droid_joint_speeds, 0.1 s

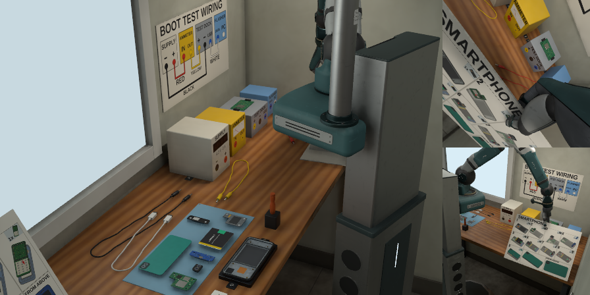R joints 48 40 105 23 -79, 376 -398 1054, -40 -43 -81, 77 32 -55, 0, tips 14 38 124, 20 49 124, 4 50 124. Torso joints 835. Base. Camera -764 1199 1755, 66 -61 -45, -69 -72 -4

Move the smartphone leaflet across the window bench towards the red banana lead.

[0.00, 0.01, 0.00, -0.01, 0.00, 0.99, -0.008, -0.136, 0.067, 0.000, 0.079, 0.043, -0.004, 0.029, 0.020, 0.000, 0.000, 0.000, 0.00]
